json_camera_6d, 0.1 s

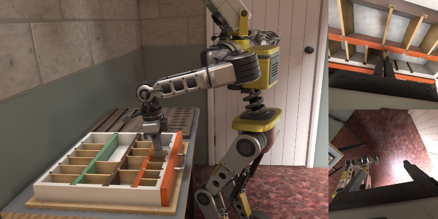R 368 -299 1705, 6 95 30, 58 -28 77, 110. L -17 142 920, 16 95 28, 17 -31 94, 5. Base. Camera 455, -6 -95 -30
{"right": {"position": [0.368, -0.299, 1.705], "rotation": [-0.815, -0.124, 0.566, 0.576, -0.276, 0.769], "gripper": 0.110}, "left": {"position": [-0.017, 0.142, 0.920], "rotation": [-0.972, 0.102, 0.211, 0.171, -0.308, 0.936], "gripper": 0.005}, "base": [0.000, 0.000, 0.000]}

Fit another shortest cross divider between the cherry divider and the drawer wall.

{"right": {"position": [0.368, -0.299, 1.705], "rotation": [-0.815, -0.123, 0.566, 0.576, -0.277, 0.769], "gripper": 0.110}, "left": {"position": [-0.016, 0.158, 0.925], "rotation": [-0.972, 0.101, 0.210, 0.171, -0.308, 0.936], "gripper": 0.000}, "base": [0.000, 0.000, 0.000]}
